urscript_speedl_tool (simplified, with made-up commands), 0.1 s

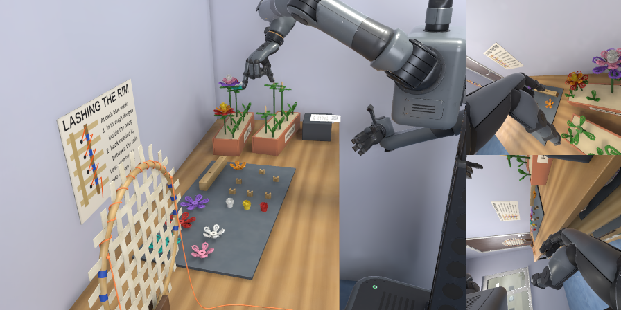R 440 550 1335, -9 -44 -89, -83 53 -18, 50, tips 17 13 124, 27 79 125, 6 80 125, -16 80 121. L 72 363 1414, 3 100 -1, 84 -2 54, 64, tips 17 9 123, 29 -101 125, 6 -44 75, -13 -41 66. Base. Camera 1491, -2 41 91, 100 5 0

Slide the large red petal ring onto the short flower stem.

right: speedl(in_tool([0.000, 0.000, 0.000, 0.00, 0.00, 0.00]), a=5)
right: rq_move(121)
right: set_thumb([0.000, 0.000, 0.000])
right: set_index([0.000, 0.000, 0.000])
right: set_middle([0.000, 0.000, 0.000])
right: set_ring([0.000, 0.000, 0.000])
left: speedl(in_tool([-0.140, -0.231, 0.044, -0.04, -0.03, 0.12]), a=5)
left: rq_move(82)
left: set_thumb([0.000, 0.000, 0.000])
left: set_index([0.000, 0.000, 0.000])
left: set_middle([0.000, 0.000, 0.000])
left: set_ring([0.000, 0.000, 0.000])
set_base([0.000, 0.000, 0.00])
